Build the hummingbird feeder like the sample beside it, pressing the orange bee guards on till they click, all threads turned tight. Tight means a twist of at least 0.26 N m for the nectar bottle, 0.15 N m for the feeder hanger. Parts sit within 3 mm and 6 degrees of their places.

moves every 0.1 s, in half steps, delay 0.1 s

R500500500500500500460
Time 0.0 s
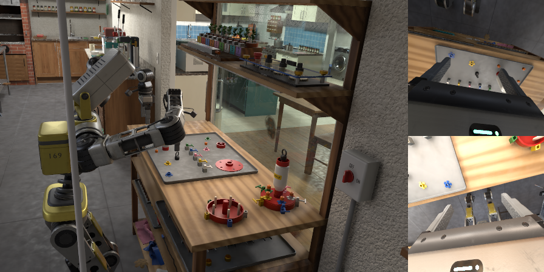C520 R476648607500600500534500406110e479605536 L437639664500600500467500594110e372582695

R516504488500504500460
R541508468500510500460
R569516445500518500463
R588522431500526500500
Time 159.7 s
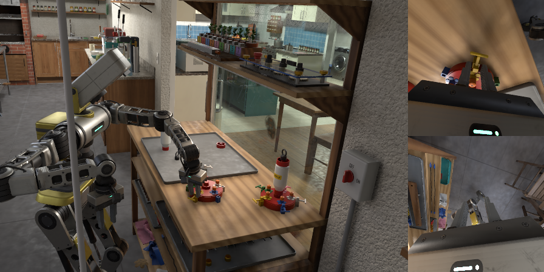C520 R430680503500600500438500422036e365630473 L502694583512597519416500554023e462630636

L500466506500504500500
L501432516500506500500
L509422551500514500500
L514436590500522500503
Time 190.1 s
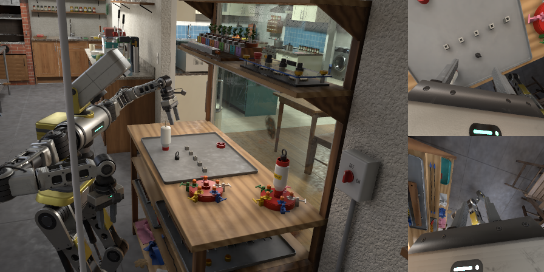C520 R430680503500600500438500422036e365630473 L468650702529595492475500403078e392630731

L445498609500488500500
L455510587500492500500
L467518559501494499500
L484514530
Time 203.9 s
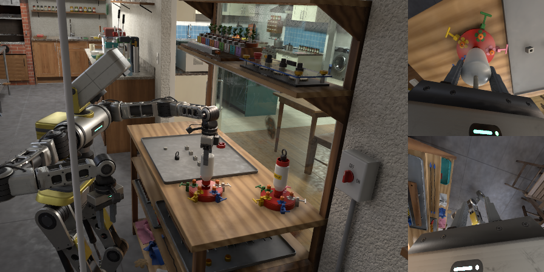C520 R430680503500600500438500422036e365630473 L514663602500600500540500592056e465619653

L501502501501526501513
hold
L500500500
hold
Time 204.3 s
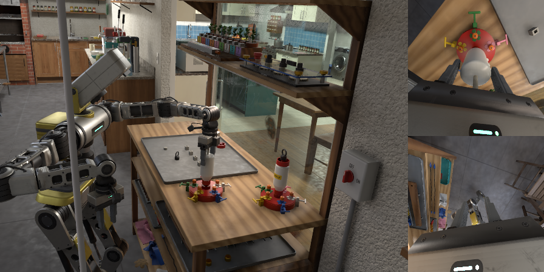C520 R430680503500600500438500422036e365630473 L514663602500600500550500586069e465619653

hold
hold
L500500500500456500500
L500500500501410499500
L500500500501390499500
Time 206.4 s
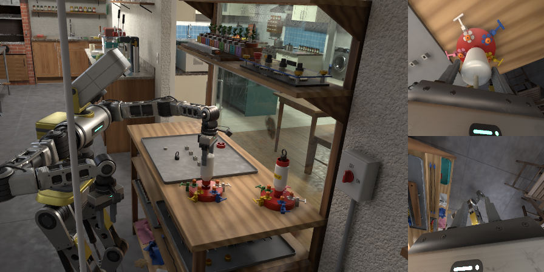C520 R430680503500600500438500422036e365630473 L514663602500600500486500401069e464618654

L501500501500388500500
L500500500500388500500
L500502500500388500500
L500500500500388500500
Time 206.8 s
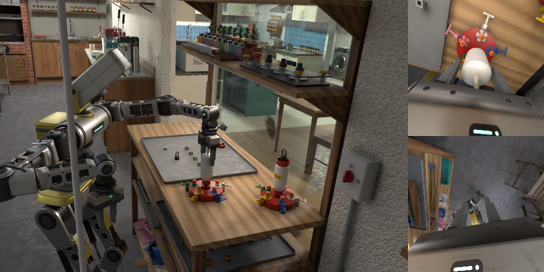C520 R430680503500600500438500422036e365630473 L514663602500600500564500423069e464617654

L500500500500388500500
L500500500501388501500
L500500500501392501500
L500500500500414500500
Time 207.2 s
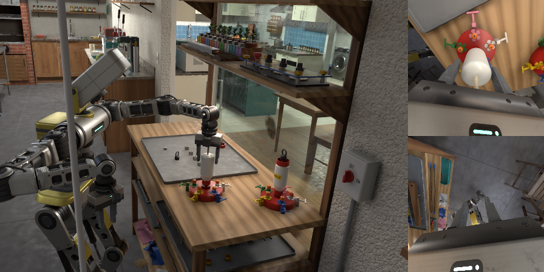C520 R430680503500600500438500422036e365630473 L514663602500600500600500495069e464616653

L500500500500442500482
L500500500500470500500
hold
hold
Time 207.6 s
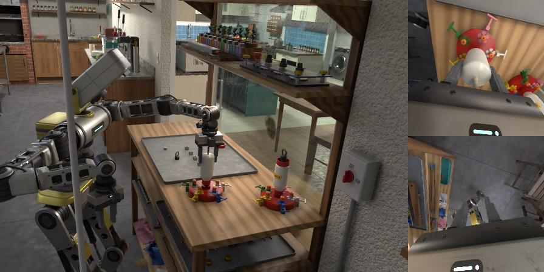C520 R430680503500600500438500422036e365630473 L514663602500600500595500531057e464616653

L500500500500502500494
hold
L500500500500500500500
hold
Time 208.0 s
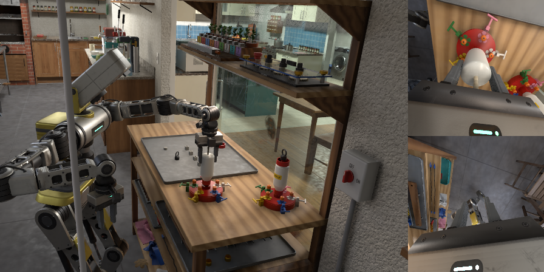C520 R430680503500600500438500422036e365630473 L514663602500600500595500531057e464616653

hold
L500504500
L500510500500508500500
L500510500500548500500
L500510500500590500500
L500512500500612500500
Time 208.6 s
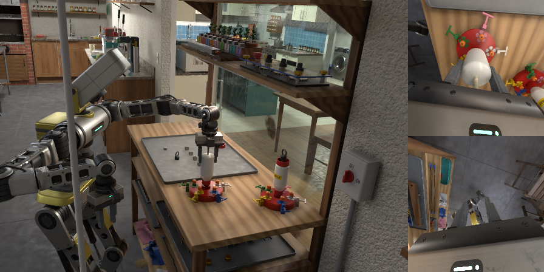C520 R430680503500600500438500422036e365630473 L514663602500600500600500498057e464616653

L500512500500618500500
L499512499500618500500
L497512500500618500500
L497512500499618501500
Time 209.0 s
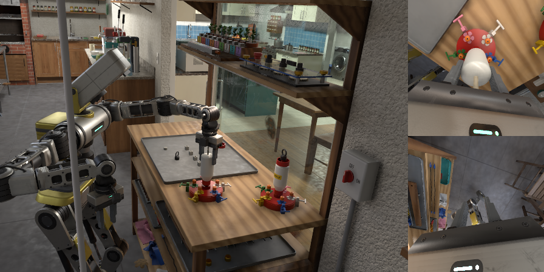C520 R430680503500600500438500422036e365630473 L514663602500600500565500424057e464617653

L500512500499618501500
L500512500499618501500
L499512501499618501500
L499512501499618501500
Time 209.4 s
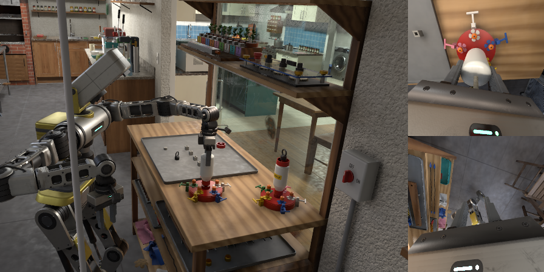C520 R430680503500600500438500422036e365630473 L514663602501600500485500401057e464618653

L500512503499618501500
L500512503500618503500
L500512503500616503500
L500512503500616503500
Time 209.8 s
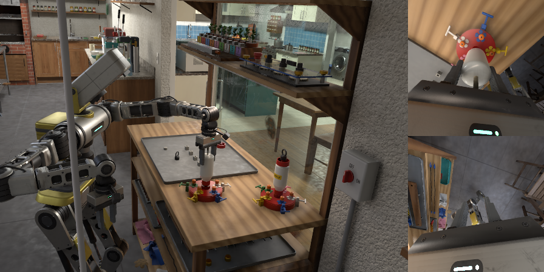C520 R430680503500600500438500422036e365630473 L514663601501600500416500446057e464618653

L500512503501618501500
L500512503501618501500
L501512504501618501500
L501512504501618501500
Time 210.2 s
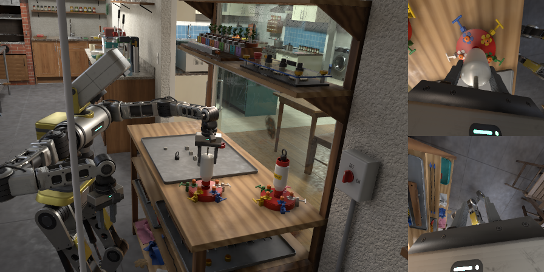C520 R430680503500600500438500422036e365630473 L514664601500600500404501528057e465619654

L503512503501618501500
L503512503501616501500
L503512503501616501500
L501512501501618501500
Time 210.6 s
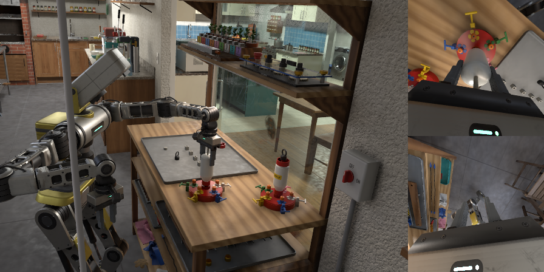C520 R430680503500600500438500422036e365630473 L514664602500600500458500591057e465619653

L501512501500618500500
L501512501500618500500
L501510501500610500500
L503506500500570500500
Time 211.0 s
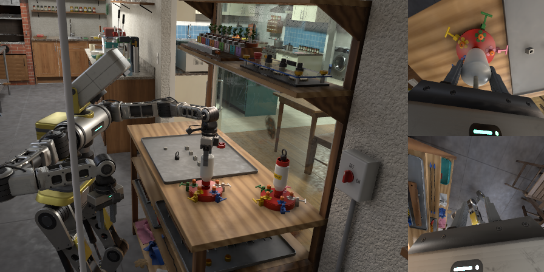C520 R430680503500600500438500422036e365630473 L514664602500600500539500592057e465620654

L503500500500528500512
hold
hold
hold
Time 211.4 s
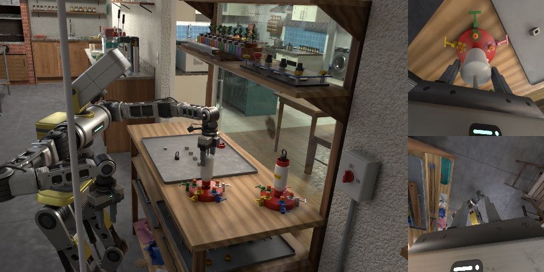C520 R430680503500600500438500422036e365630473 L514664602500600500550500587069e465620654

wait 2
L500500500501454501500
L500500500501408501500
L500500500501390499500
L499500501501388499500
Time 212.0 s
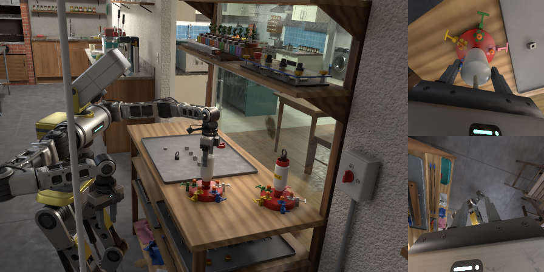C520 R430680503500600500438500422036e365630473 L514664602500600500510500600069e465619653

L500500500500386500500
L500500500500388500500
L500500500500388500500
L500500500500388500500
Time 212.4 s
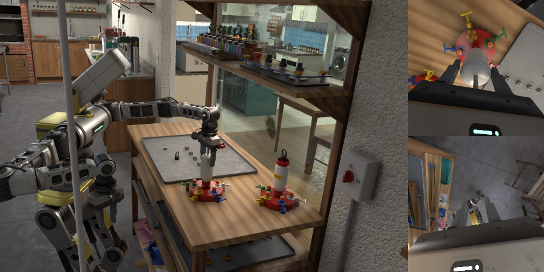C520 R430680503500600500438500422036e365630473 L514664602500600500441500581069e465619653

L500500500500388500500
L500500500500388500500
L500500500500388500500
L500500500500388500500
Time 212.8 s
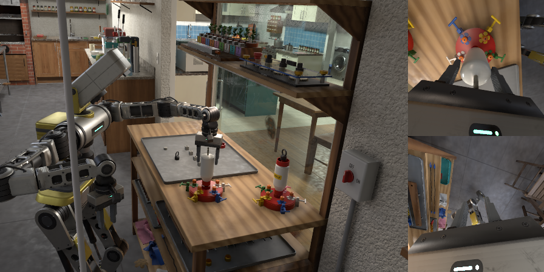C520 R430680503500600500438500422036e365630473 L514664602500600500400500501069e465619653

L500500500500386500500
L500500500501386499500
L500500500501388499500e499490501
L500500500500388500500
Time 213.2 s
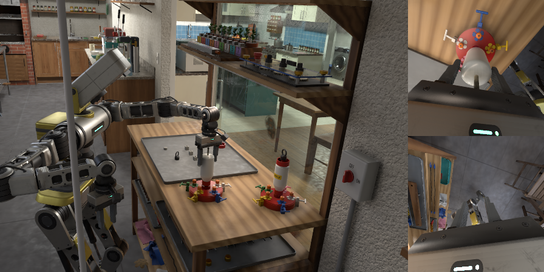C520 R430680503500600500438500422036e365630473 L514664602500600500432500427069e464618654

L500500500500388500500
L500500500500388500500
L500500500500388500500
L500500500500388500500
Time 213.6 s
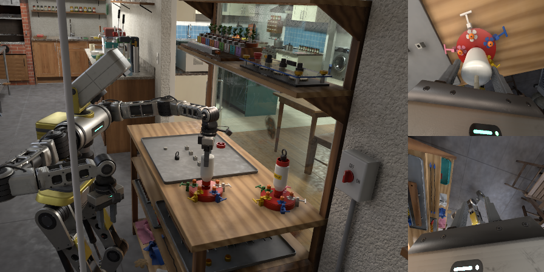C520 R430680503500600500438500422036e365630473 L514664602500600500507500400069e464617654

L500500500500388500500
L500500500500388500500
L500500500501388501500
L500500500501386501500
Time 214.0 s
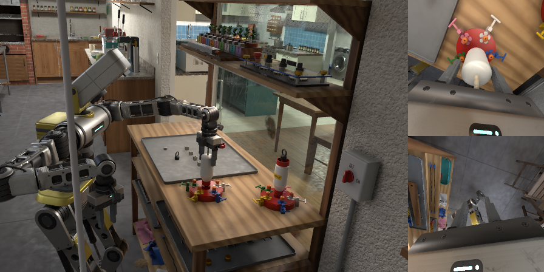C520 R430680503500600500438500422036e365630473 L514664602501600500571499430069e464617654

L500500500500386500500
L500500500500392500500
L500500500500416500500
L500500500500444500483
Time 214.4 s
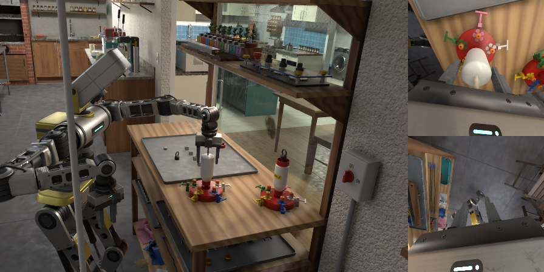C520 R430680503500600500438500422036e365630473 L514664602500600500599500512069e464616654

L500500500500472500500
L500500500500490500500
hold
hold
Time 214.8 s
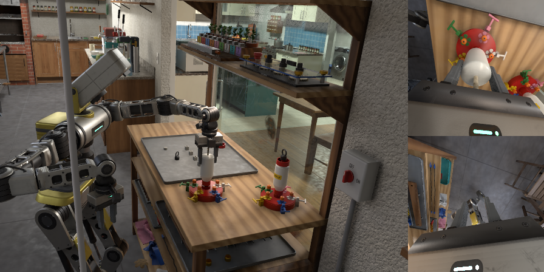C520 R430680503500600500438500422036e365630473 L514664602500600500595500531056e464616654

L500500500500500500494
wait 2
L500506500
L500510500500508500500
L500510500500548500500
L500512500500592500500
L500512500500614500500
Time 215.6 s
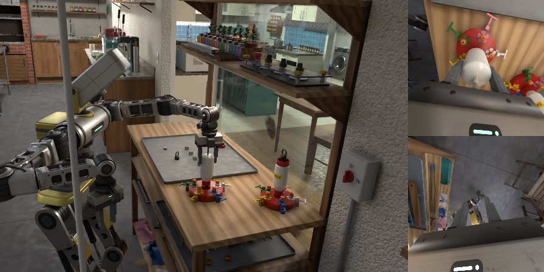C520 R430680503500600500438500422036e365630473 L514664602500600500600500508056e464617654

L500512500500618500500
L500512500500618500500
L500512500500618500500
L499512499500618500500
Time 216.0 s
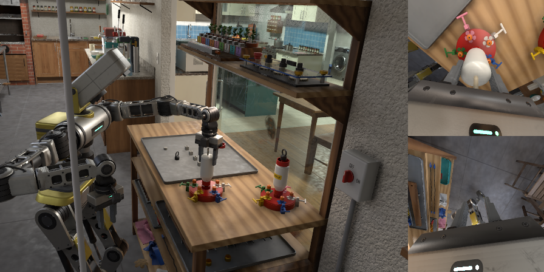C520 R430680503500600500438500422036e365630473 L514664602500600500572500431056e464617654

L499512499500618500500
L499512501500618500500
L499512501500618500500
L499512501499618501500
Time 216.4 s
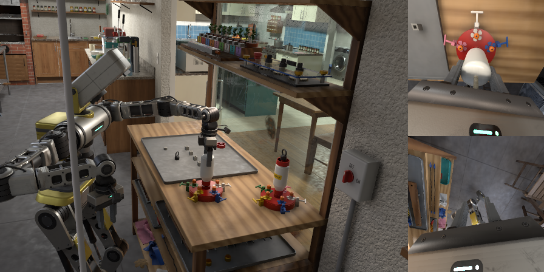C520 R430680503500600500438500422036e365630473 L514664602500600500506500400056e464618654

L500512500499618501500
L500512500499618501500
L500512500499618501500
L499512501499618501500
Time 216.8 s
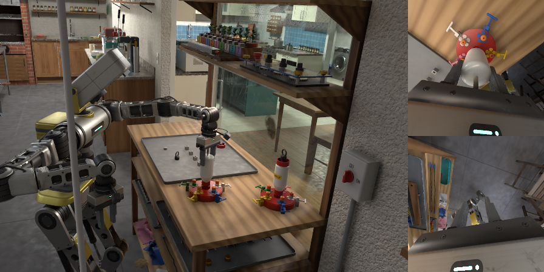C520 R430680503500600500438500422036e365630473 L514664602501600500421500438056e465619654

L500512503499616501500
L501512501500616503500
L501512501500618503500
L500512503500618503500
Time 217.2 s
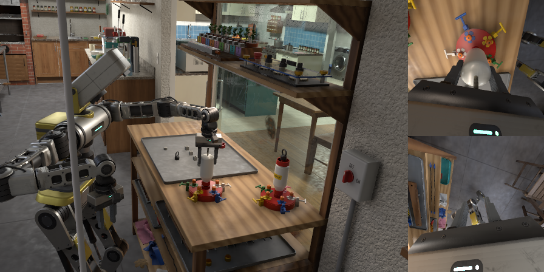C520 R430680503500600500438500422036e365630473 L514664602500600500400500507056e465619654

L500512503501618501500
L501512501501618501500
L501512501501618501500
L501512501501618501500
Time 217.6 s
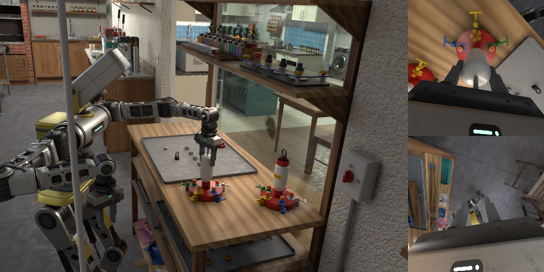C520 R430680503500600500438500422036e365630473 L514664602500600500449500586056e465620654

L501512501501618501500
L501512501501618501500
L501510501501610501500
L501506501501570501500
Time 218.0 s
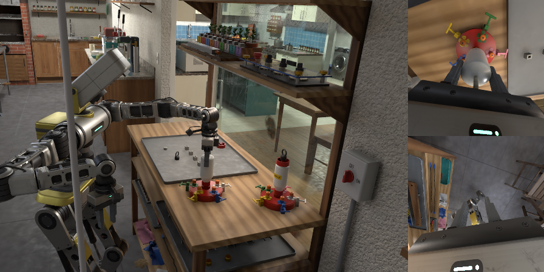C520 R430680503500600500438500422036e365630473 L514665602500600500531500595056e465620654

L501500501501526501513
hold
hold
hold
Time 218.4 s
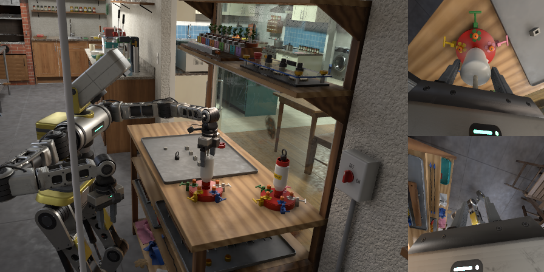C520 R430680503500600500438500422036e365630473 L514665602500600500550500587069e465620653

hold
hold
L500500500500456500500
L501500499500408500500
L501500499501388499500
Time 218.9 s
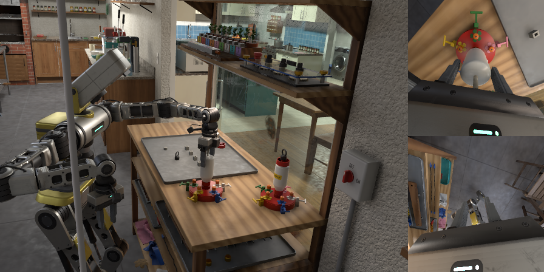C520 R430680503500600500438500422036e365630473 L514665602500600500530500595069e465620653

L499500499501388499500
L499500499500388500500
L500500500500386500500
L500500500500386500500
